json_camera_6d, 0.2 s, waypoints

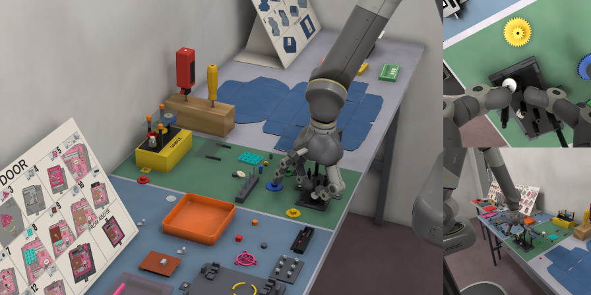R 221 104 1739, -4 84 54, -62 -44 65, 14, tips 0 -19 155, 30 95 176, 0 18 162, -30 95 176. Base. Camera 1002, 1 -86 -50
{"arm": {"position": [0.221, 0.104, 1.739], "rotation": [-0.780, 0.309, -0.544, -0.625, -0.439, 0.646], "gripper": 0.014, "thumb": [0.000, -0.019, 0.155], "index": [0.030, 0.095, 0.176], "middle": [0.000, 0.018, 0.162], "ring": [-0.030, 0.095, 0.176]}, "base": [0.000, 0.000, 0.000]}

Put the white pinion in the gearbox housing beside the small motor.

{"arm": {"position": [0.221, 0.107, 1.740], "rotation": [-0.780, 0.309, -0.544, -0.624, -0.439, 0.646], "gripper": 0.019, "thumb": [0.000, -0.024, 0.160], "index": [0.030, 0.095, 0.176], "middle": [0.000, 0.018, 0.162], "ring": [-0.030, 0.095, 0.176]}, "base": [0.000, 0.000, 0.000]}
